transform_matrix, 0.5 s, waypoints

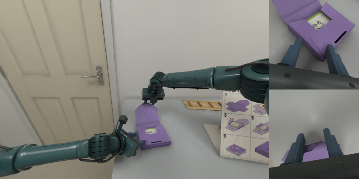R 653 -126 101, 48 5 -88, 2 -100 -5, 38. L 455 -43 41, 54 -62 -57, -75 -67 2, 48. Base. Camera 120 -6 458, 89 -5 -45, -6 -100 0
right matrix: 0.878 0.016 0.479 0.653 -0.011 -0.999 0.053 -0.126 0.479 -0.052 -0.876 0.101; gripper: 0.038
left matrix: 0.386 -0.745 0.543 0.455 -0.413 -0.667 -0.621 -0.043 0.825 0.016 -0.565 0.041; gripper: 0.048
base: 0.000 0.000 0.000

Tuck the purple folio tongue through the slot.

right matrix: 0.949 0.009 0.315 0.572 -0.003 -0.999 0.038 -0.135 0.315 -0.037 -0.948 0.136
left matrix: 0.390 -0.744 0.542 0.455 -0.423 -0.668 -0.612 -0.043 0.818 0.010 -0.575 0.036
